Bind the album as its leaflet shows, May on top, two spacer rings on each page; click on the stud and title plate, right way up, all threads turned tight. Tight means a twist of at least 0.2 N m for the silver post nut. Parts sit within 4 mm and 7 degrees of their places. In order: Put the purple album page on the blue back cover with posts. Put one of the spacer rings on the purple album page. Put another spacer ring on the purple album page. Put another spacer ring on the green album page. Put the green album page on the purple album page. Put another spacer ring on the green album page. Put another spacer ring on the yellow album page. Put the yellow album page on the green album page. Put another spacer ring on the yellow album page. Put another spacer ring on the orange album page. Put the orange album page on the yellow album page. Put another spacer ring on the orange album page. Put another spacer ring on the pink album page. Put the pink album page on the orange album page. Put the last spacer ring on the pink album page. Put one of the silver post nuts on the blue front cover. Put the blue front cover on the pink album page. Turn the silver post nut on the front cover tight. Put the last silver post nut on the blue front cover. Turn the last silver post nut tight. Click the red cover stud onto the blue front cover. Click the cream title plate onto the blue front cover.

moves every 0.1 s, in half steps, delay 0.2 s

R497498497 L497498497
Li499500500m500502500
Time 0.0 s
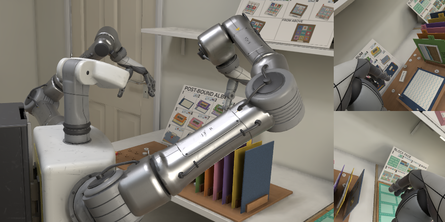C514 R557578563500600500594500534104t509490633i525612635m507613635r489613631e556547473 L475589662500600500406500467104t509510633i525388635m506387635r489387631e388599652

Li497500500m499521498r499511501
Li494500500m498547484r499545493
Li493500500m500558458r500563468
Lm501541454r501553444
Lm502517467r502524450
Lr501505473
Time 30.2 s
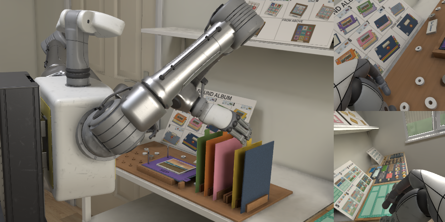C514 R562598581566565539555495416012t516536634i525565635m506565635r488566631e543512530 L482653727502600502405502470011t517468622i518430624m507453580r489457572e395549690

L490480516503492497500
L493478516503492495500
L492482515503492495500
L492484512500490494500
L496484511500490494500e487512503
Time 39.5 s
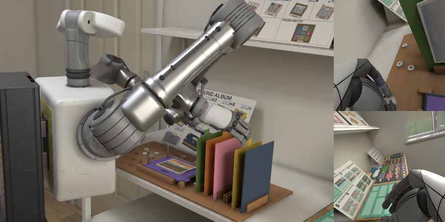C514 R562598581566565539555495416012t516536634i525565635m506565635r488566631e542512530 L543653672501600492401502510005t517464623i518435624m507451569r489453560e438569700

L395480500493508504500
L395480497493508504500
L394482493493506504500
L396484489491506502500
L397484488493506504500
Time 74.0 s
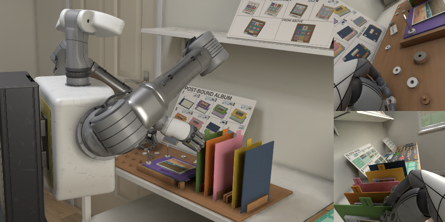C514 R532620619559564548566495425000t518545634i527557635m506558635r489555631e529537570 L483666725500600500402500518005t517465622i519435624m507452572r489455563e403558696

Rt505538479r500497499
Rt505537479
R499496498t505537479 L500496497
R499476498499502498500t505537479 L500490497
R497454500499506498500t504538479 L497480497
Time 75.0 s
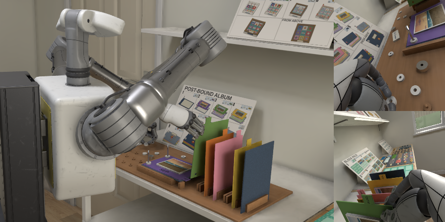C514 R531607621559564548562502422000t518545634i523558635m509557635r489552630e526527566 L483655720500600500401500516004t517463622i518434624m507452570r489455562e396553693

R488498508528496523500t504538479 L497436416500492500500
R487498509528496523500t504538479r500498500 L496440422499492498500
R485500507528494523500t504538479i496478489m500487493 L496446430499494498500
R485500507527494522500t504538479 L496460446500496500500
R488498508525494523500t504538479e546526468 L497472460498496501500
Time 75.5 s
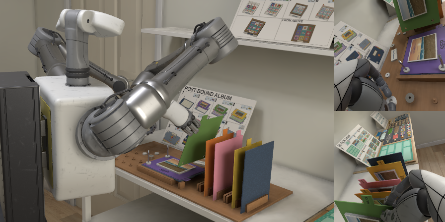C514 R527607625544560567561535429000t518545634i524558635m505557635r489552631e535526558 L481638700500600501400500509004t517463622i518434625m507451568r489454561e382545684

R488500508528494523500t503537479i497477488e548532467 L499486477497498500500
R488500508528496523500t503537479
R487500509528496523500t503537479
R484500509528494523500t503537479
R485500507528494523500t503537479
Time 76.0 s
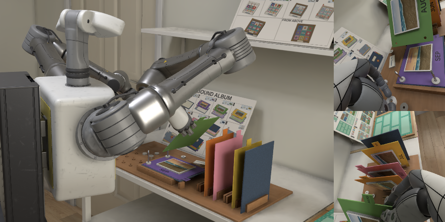C514 R523607629528549583552564444000t518545634i524558635m505556635r489551630e546533549 L481635695500600500400500508004t517463622i518434625m507451568r489454561e379544682

R487500506528494523500t503537479 Lt500495498i501507496r500499499
R487502506528494523500t503537479
R488508508527494522500t502537479m501487492
R488526508527494522500t502537479 Lt500495499i501505498
R490546506528496523500t502537479m499488493 Lt500496499i500503499m500501501r500501501
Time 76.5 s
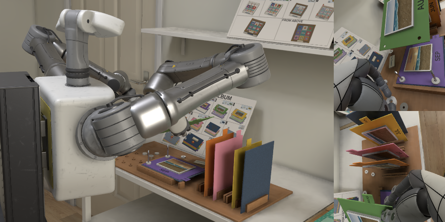C514 R518607632515530594538586466000t518545634i524558635m506556635r489551630e556542541 L481635695500600500400500508005t517464622i518435624m507451568r489453560e379544682

R493570504528496523500t502537479m496489494e533598483 Lt500496499m500501503r500501503
R494592500527494522500t502537479m497488493e532612478 Le500504503
R495598497524494519500t502537479m500487492e525622474 Lm500500503r500501503
R496592495521496516500t502537479e517620470
R496570495516498513500t502537479m498487493e511596472
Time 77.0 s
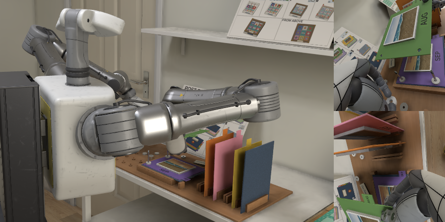C514 R516627634507508599519598490000t518545634i524558635m507557635r489552631e564569535 L481635695500600500400500508004t517464623i518435624m507452571r489455563e379545682

R496548495511498509500t502537479m496488493e504562480
R497526497t502537479e502530490
Rt502537479m501487492
Rt502537479
R499500496t502537479
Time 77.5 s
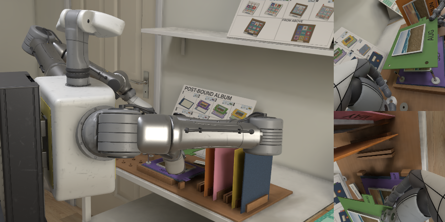C514 R516638634505500600512599499000t518545634i524558635m505556635r489552631e565584531 L481635695500600500400500508004t517464623i518435624m507452572r489455564e379544682

R500500497t501537479r500500501
R500506497499500496500t501537479
R500512497498498494500t501537480r500501501
R500512500495498494500t501537480r500503501
R500510500496500495500t501537480
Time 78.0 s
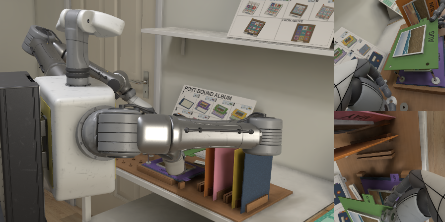C514 R516639634505501600515599498000t518545634i524558635m504556634r488551631e565585531 L481635695500600500400500508004t517464623i518435624m507452572r489455564e379544682

R499504498499500496500t501537480r500502501
R499500496t501537480r500499500
R499498496500500500500t500537479
Rt500537479
R499500498t500537479r500502501
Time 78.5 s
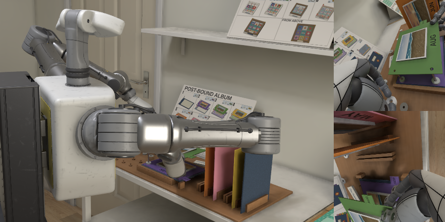C514 R516641634505503600518598496000t518545634i524558635m504556634r488552631e565584533 L481635695500600500400500508004t517464623i518435624m507452572r489455564e379544682

R499504498503502500500t500537480i496477488
R499508498504502502500t500537480
R499508498t500537480r500501500
R500506497t500537479i495478488r500499500
R499504496t499537479
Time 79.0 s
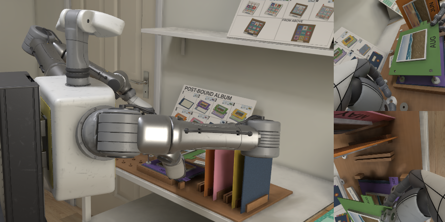C514 R516643635505502600517599497000t518545634i525557635m504556634r488553631e564587532 L481635695500600500400500508004t517464623i518435624m507452572r489455564e379544682

R496502495t499537479r500498500
R495502494t499538479r500501500
Rt499538479r500503501
R497502497t499538479r500502501
R500504500502500499500t499537479r500498499
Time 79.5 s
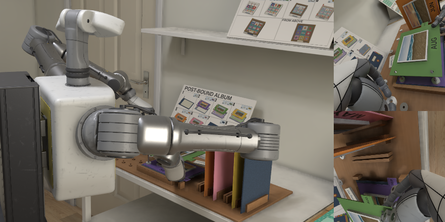C514 R516644634505502600517599497000t518544634i525557635m504556634r488553631e564589532 L481635695500600500400500508004t517464623i518435624m507452572r489455564e379544682

R500506500499500496500t499537479
R499508498495500494500t499537479m502487492r500499500
R497510500494500492500t499538479r500499500e493488522
R497510500492500491500t499538479m500488493
R497510500491502492500t498538479m498492496r500501500
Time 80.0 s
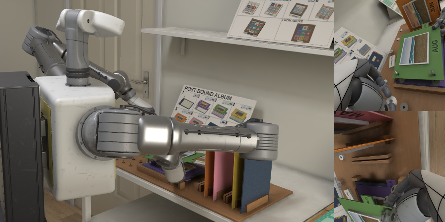C514 R516647635505505600521598494000t518544634i525557635m508556634r488552631e563588535 L481635695500600500400500508004t517464623i518435624m507452572r489455564e379544682

R499508498492502494500t498537479m498491495
R499504498t498537479m500488493r501500500
Rt498537479m499489494r500498499
Rt498537480m500488494
Rt498537480m501487493
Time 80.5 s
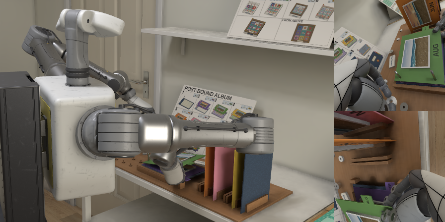C514 R516649635506510599525596489000t518545634i525557635m505556634r489553631e562587538 L481635695500600500400500508004t517464623i518435624m507452572r489455564e379544682

Rt498537480r500499500
R497500497t498529487i496483492m499491496 L500498494
R494500490t499510497i499494498m497497499r500501500 L504502480496502501500
R490500479t500500499i501500500m497500500r500501500 L510510462491506502500
R484500469t500500499i503500500m499501500r500502500 L517516443486510502500t500496499
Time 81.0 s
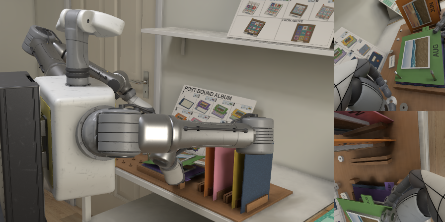C514 R515649634506510599525596489000t517544634i522558635m508556635r488552631e562587538 L481635693500600498400500508004t517464623i518435624m507452572r489455564e380545682

R479500460t500500499i501500499m499501499 L521520429483512501500t500496499
R479492454497500497500i500500499m499501499r500502500e503492497 L520520425483514501500t500497499i501503499r500500501
R488484452492500491500t500498500i500502499m500504500r500503500 L518520429483512501500t500497499m500501501
R506470455484502485500t499494500i500506500m500506500r500508500 L516516445486510502500t499497499
R523458459476504478500t499494501i500505501m500506501r500510500 L512512461488506502500t499497498i500504498
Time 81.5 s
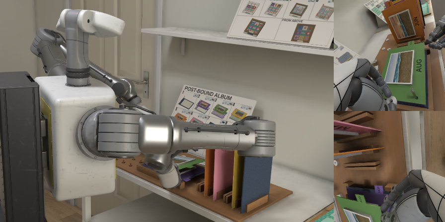C514 R511648624507513599528595486001t517542633i525560634m506559634r488555631e563586537 L486641675497599484402500519004t517463623i519435624m507452572r489455565e387548688

R530450461474506475500r500509501 L506504479t499496498
R531448463474506475500m500502501e493412514 Lt499496498r500500499
R531446463472504474500t500499500e491412511 Lt500496499
R533446461472504474500e485412510 Lt499497499
R533448461471506475500e484420506 Lt499497499
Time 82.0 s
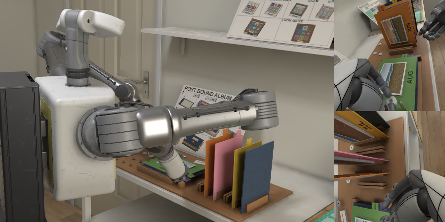C514 R519636613515534593547580463012t516536634i525565635m506565635r488566632e562565539 L488643670495598479402500522004t517464622i518435624m507453573r489455564e390549689

R533450461471506475500e483428504 Lt499497499r500500501
R531448463472506474500e481432503 Lt499497499
R531448463472506474500e480434504 Lt499497499
R531450463474506475500e479438500 Lt499497499
R533450461474506475500 Lt499496499
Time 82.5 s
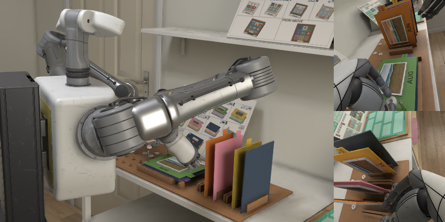C514 R528624602529552580561555442013t516536634i525565635m506565635r488566632e557544540 L488643671495598479402500522004t517464622i518435624m507453573r489455565e390549689

R533452461472504474500 Lt499496499
R535454465472504474500 Lt499497499
R542466466472506474500e474452504 Lt499497499
R551482470472506474500r501500500e465448511 Lt499497499
R557494475474506475500e472464513 Lt499496499
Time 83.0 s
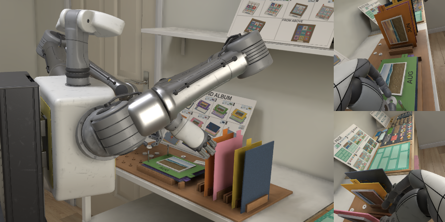C514 R539613592545562564568523430013t516536634i525565635m506565635r488566632e551530538 L488643670495598479402500522004t517464622i518435624m507453573r489455565e390549690

R558502479475506477500e476476518 Lt499496499
R548504483480504483500e471476522 Lt499496499
R534502487487504488500e479484518 Lt499496499
R516500491494502492500 Lt499497499
Lt499497498
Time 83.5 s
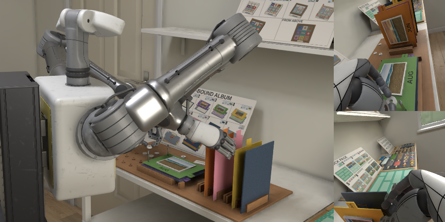C514 R553613586559564549567496426013t516536634i525565635m506565635r489566632e544522543 L488643671495598479402500522004t517464623i518435624m507453573r489455565e390549690

R500498497 Lt499496498i500503499
Lt499496499
L499498496t499496499
L498500491500502500500t499497499i501503499
L498500488t499497499
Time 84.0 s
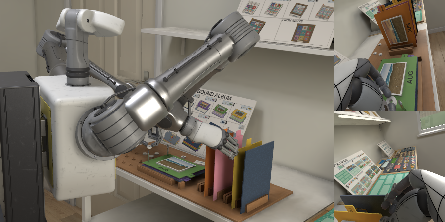C514 R554613586560564549567495426013t516536634i525565635m506565635r489566632e544522543 L488643670495598479402500522004t517463622i518435624m507453573r489455565e390549690

L497500487t499497499
L497500487t499497499
L495500485t499497499
L497502487t499497499
L498504494t499497499
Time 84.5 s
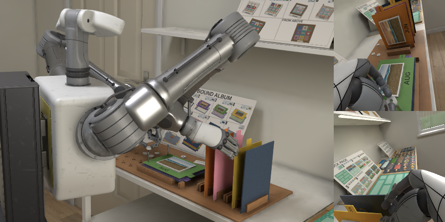C514 R554613586560564549567495426013t516536634i525565635m506565635r489566632e544522543 L487643668495598478403500523004t517463622i519435624m507453573r489455565e390549689

L499506498t499497499
L500506497t499497499
L500504497t499497499
L499504498t499497499
L497506497t499497499
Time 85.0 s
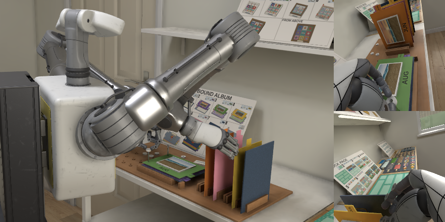C514 R554613586559564549567495426013t516536634i525565635m506565635r489566632e544522543 L487645667495598478403500523004t517463622i519435624m507453573r489455565e391549690

L499508496t499497499
L499510496t499497499
L500510497t499497499
L500508497t499497499
L499508498t499497499i500504498
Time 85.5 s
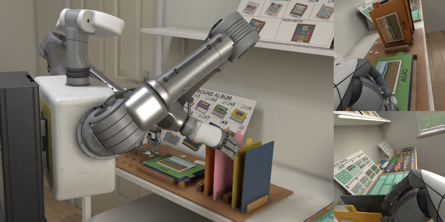C514 R554613586559564549567495426013t516536634i525565635m506565635r489566632e544522543 L487648667495598478403500523004t517463622i519435624m507453573r489455565e392550691

L497510497t499497499
L499510496t499497499
L499508496t499497499
L500508497t499497499
L500510497t499497499
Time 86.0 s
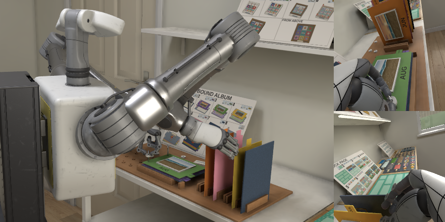C514 R554613586559564549567495426013t516536634i525565635m506565635r489566632e544522543 L487651667495598478403500523004t517464622i518435624m507453573r489455565e393552692

L499510498t499496499
L497510497t499496499
L499510496t499496499
L500508497t499497499
L499508498t499497499
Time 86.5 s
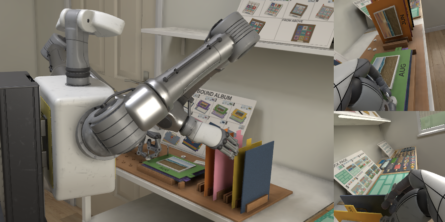C514 R554613586559564549567495426013t516536634i525565635m506565635r489566632e544522543 L487654667495598478403500523004t517463622i518435624m507453573r489455565e395553692

L499510498503500500500t499497499
L500508497t499497499
Lt499497499
Lt499496499
Lt499496498
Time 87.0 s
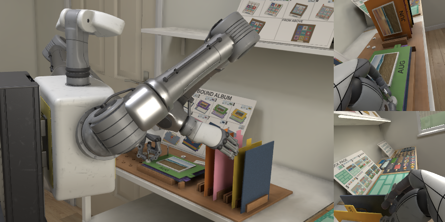C514 R554613586560564549567495426013t516536634i525565635m506565635r489566632e544522543 L487656668495598479403500523004t517464623i518435624m507453573r489455565e396554693

Lt499496498
L499492496t499498499i500502499
L499478496t500500501i500501500
L500458497t500501500i500499500
L505434496t500501500
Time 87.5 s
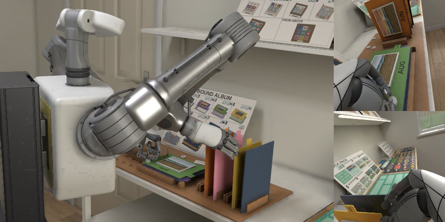C514 R554613586560564549567495426013t516536634i525565635m506565635r489566632e544522543 L487654667495598479403500523004t517464622i518435624m507453573r489455565e395553693

L525434489t500503500i500497500m500500501r500500501
L563458481504500499500t499504500i499496500m500500502r500501503
L591486477507498499500m500500505r500501504
L601506477507498499500m500500505r500501504e594538536
L601516474507498496500m500500502
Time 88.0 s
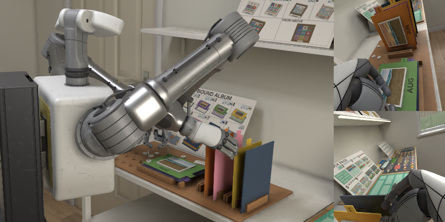C514 R554613586560564549567495426013t516536634i525565635m506565635r489566632e544522543 L499642665495598482402499522010t517468623i518431624m507453575r489456568e400553694

L600516472509498495500m500500502r500500502
L597516472507498496500m500500502
L600516472507498496500
L601516474509498495500
L601518474509498495500
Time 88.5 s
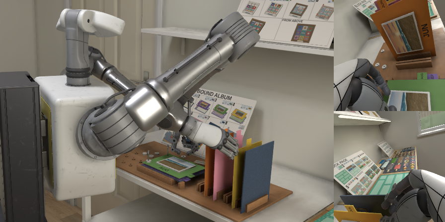C514 R554613586560564549567495426013t516536634i525565635m506565635r489566632e544522543 L527647658497599489402499521011t517468623i518430624m507454580r489456571e427565700

L601518474509498498500e604540490
L601518474509498498500e605536484
L599516474509498495500e600534478
L591516475509498495500
L577514479507498496500
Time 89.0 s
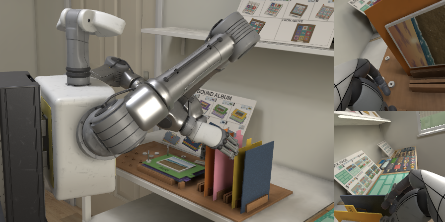C514 R554613586560564549567495426013t516536634i525565635m506565635r489566632e544522543 L555652652498600496402499519011t517468623i518430624m507453580r489456571e454575697

L559508483506498498500
L535506489
L513502494503500497500
hold
L500498497
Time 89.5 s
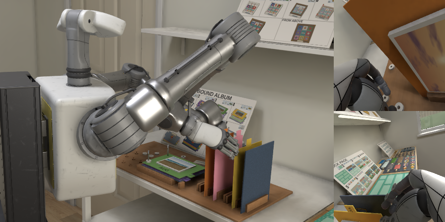C514 R554613586560564549567495426013t516536634i525565635m506565635r489566632e544522543 L569655649499600500402499518011t517468623i518430624m507453580r489456571e467579692

hold
L500506497
L499518498
L500530500500498500500
L500538500
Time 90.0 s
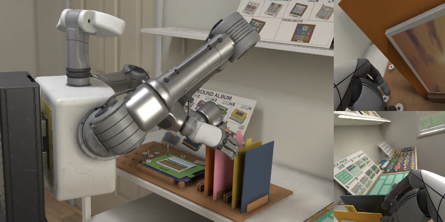C514 R554613586560564549567495426013t516536634i525565635m506565635r489566632e544522543 L569657649500600500402500518011t517468623i518430624m507453580r489456571e467581691

L499538498
L499530498502500499500
L499518498
hold
hold
